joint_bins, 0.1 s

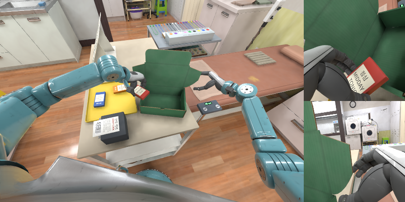R joints 41 20 -17 69 88 -49 -12, 625 -126 119, 3 82 -57, 94 17 29, 53, tips 15 13 124, 21 81 125, 4 81 126. L joints 57 46 -58 114 44 -70 35, 511 163 115, 0 0 -100, -91 42 0, 53, tips 16 -13 124, 21 -81 125, 4 -81 125. Torso joints 288. Base. Head 12 54. Camera 147 15 553, 57 12 -81, 21 -98 0

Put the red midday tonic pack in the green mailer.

128 128 128 128 128 128 128 139 128 128 128 128 128 128 128 128 128 132 124 126 122 137 132 112 102 128 128 128 128 128 128 128 128 128 128 128 128 128 128 128
